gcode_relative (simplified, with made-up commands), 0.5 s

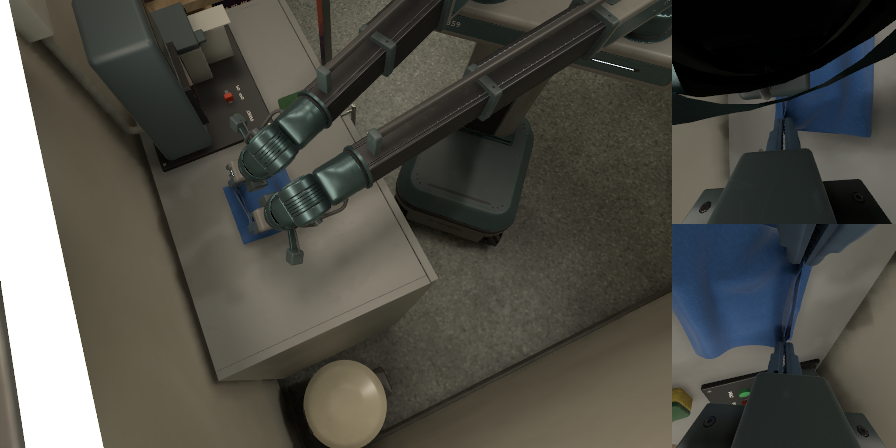R 689 -534 46, 2 -53 -85, 71 -59 38, 2. L 767 -449 47, 7 -52 -85, -70 59 -42, 2. Camera 969 -174 826, -32 -15 -94, -36 93 -2

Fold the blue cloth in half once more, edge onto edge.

T1 G91 G1 X6.8 Y-8.3 Z-4.9 A2.7 B0.0 C-0.7 S23.1
T2 G91 G1 X7.9 Y-8.0 Z-5.0 A3.1 B-3.4 C0.2 S23.4
